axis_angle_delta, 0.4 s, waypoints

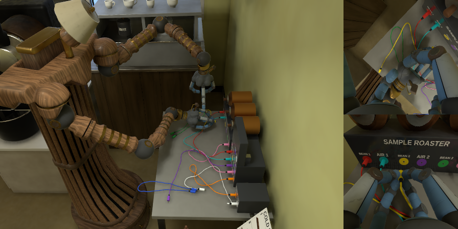R 701 388 72, 88 34 -33, 3 -74 -67, 8, tips 0 -15 178, 15 1 178, 0 12 178, -12 0 178. L 617 452 249, -5 17 -98, 95 31 0, 23, tips 0 21 163, 146 0 158, 0 -21 163, -146 0 157. Base. Camera 950 -1030 1328, -27 72 -64, 95 31 -5

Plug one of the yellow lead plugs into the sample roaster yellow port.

right position: 1.0 0.1 -1.0; rotation: -0.19 0.21 -0.96 5.8; gripper: 0.0; thumb: 0.0 1.4 -0.8; index: -2.1 -0.1 -1.3; middle: 0.0 -1.9 -1.2; ring: 1.9 0.0 -1.2
left position: -1.5 0.8 0.8; rotation: -0.03 -0.02 1.00 32.3; gripper: 2.3; thumb: 0.0 0.0 0.0; index: -0.1 0.0 0.1; middle: 0.0 0.0 0.0; ring: 0.0 0.0 -0.1
base: 0.0 0.1 0.0
